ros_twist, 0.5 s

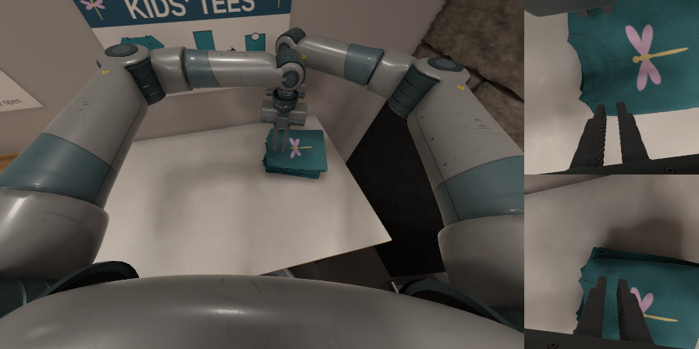R 699 -46 147, 0 0 -100, -7 -100 0, 16. L 561 -35 147, 0 0 -100, -8 -100 0, 16. Base. Head 3 56. Camera 128 4 612, 55 3 -83, 5 -100 0

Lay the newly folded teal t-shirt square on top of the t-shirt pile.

right_twist: {linear: {x: -0.011, y: -0.122, z: 0.034}, angular: {x: 0.00, y: 0.00, z: 0.00}}
right_gripper: {position: 0.019}
left_twist: {linear: {x: -0.003, y: -0.124, z: 0.032}, angular: {x: -0.01, y: 0.00, z: 0.00}}
left_gripper: {position: 0.020}
cmd_vel: {linear: {x: 0.000, y: 0.000}, angular: {z: 0.000}}
head: {pan: 0.00, tilt: 0.00}
